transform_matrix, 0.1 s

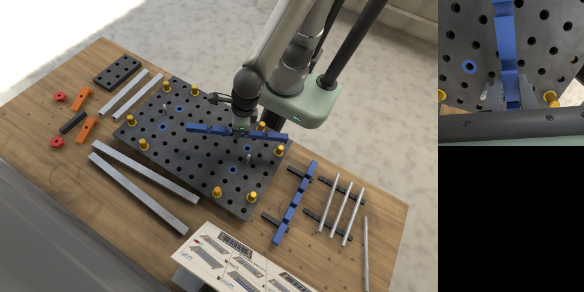R 416 -27 135, 0 0 -100, -89 -45 0, 20. Base. Camera 838 110 807, -45 -21 -87, -52 85 7
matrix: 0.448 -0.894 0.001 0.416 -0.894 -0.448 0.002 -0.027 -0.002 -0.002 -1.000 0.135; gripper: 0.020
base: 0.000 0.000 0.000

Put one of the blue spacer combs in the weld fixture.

matrix: 0.302 -0.953 0.001 0.408 -0.953 -0.302 0.002 -0.062 -0.002 -0.002 -1.000 0.136; gripper: 0.000
